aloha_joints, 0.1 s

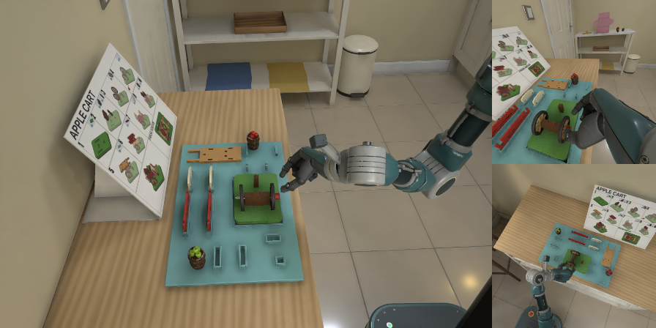R joints 13 1 -31 115 -47 -106 113, 520 -113 98, 66 0 -75, 0 -100 0, 18, tips 15 24 124, 15 70 125, 6 43 74, -10 40 65, -22 39 59. Torso joints 749. Base. Camera 596 551 750, 1 -74 -67, -100 0 -2
[0.234, 0.020, -0.533, 2.014, -0.812, -1.856, 1.968, 0.19, 0.015, 0.024, 0.124, 0.015, 0.070, 0.125, 0.006, 0.043, 0.074, -0.010, 0.040, 0.065, -0.022, 0.039, 0.059, 0.749, 0.000, 0.000, 0.000]

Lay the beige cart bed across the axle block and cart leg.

[0.245, 0.023, -0.536, 2.023, -0.810, -1.872, 1.960, 0.19, 0.015, 0.023, 0.125, 0.015, 0.070, 0.125, 0.006, 0.043, 0.075, -0.010, 0.040, 0.066, -0.021, 0.039, 0.060, 0.749, 0.000, 0.000, 0.000]
